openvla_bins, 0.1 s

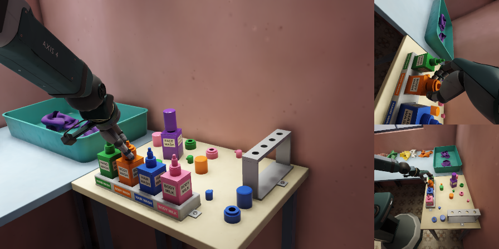R -148 65 861, 48 75 45, -34 -31 88, 32, tips 15 22 125, 24 69 125, 7 70 125. Base. Camera 1269, -7 -93 -35

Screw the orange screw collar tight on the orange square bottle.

129 128 128 128 149 163 40 129 131 127 128 127 128 128 127 127 128 128 128
